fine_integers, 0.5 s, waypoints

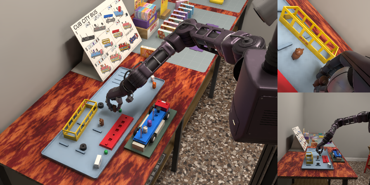R 526 -283 48, 0 0 -100, 98 -20 0, 11, tips 12 27 105, 20 51 106, 5 51 105, -8 34 52, -18 33 47. Base. Camera 332 675 987, 7 -75 -66, -100 -10 0
52596,-28316,4789,24349,19825,14,1136,1172,2671,10499,2018,5060,10631,499,5073,10521,-840,3398,5188,-1800,3302,4673,0,0,0

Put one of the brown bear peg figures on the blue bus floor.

40532,-26125,8786,21988,22413,-31,0,1382,3621,10250,1918,4411,10431,494,4830,10421,-836,3520,4854,-1808,3440,4476,-6,6,-1
